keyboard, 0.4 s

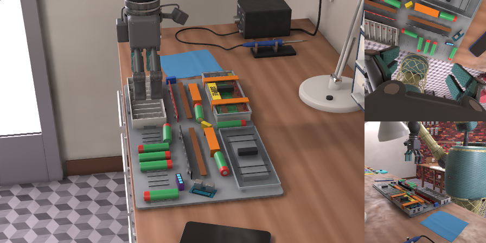R -79 531 1035, 0 100 -1, 11 -1 -99, 112. Camera 713, -1 51 86, 100 2 0

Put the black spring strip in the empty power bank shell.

> a8 f32 w74 q1
